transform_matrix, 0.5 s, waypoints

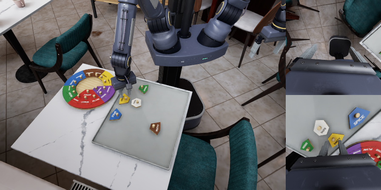R 330 -443 806, 0 0 -100, 24 -97 0, 32. L 418 171 1025, 0 0 -100, 0 -100 0, 110. Base. Camera 944 -488 1532, -62 14 -77, 22 98 0
right matrix: 0.971 0.240 -0.003 0.330 0.240 -0.971 0.001 -0.443 -0.002 -0.002 -1.000 0.806; gripper: 0.032
left matrix: 1.000 0.000 -0.002 0.418 0.000 -1.000 0.002 0.171 -0.002 -0.002 -1.000 1.025; gripper: 0.110
base: 0.000 0.000 0.000

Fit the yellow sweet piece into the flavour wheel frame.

right matrix: 0.971 0.241 0.001 0.333 0.241 -0.971 0.003 -0.443 0.002 -0.003 -1.000 0.780
left matrix: 1.000 0.000 -0.001 0.418 0.000 -1.000 0.002 0.171 -0.001 -0.002 -1.000 1.025
